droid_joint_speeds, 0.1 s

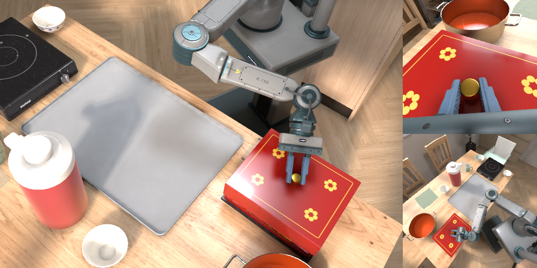R joints -14 93 82 116 -151 77 -91, 333 558 130, 49 64 -59, 79 -62 -1, 27. Torso joints 527. Camera 917 879 1153, -35 -46 -82, -85 53 7

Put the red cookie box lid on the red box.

[0.01, 0.00, -0.01, -0.01, -0.01, -0.02, 0.00, 1.00, 0.000]
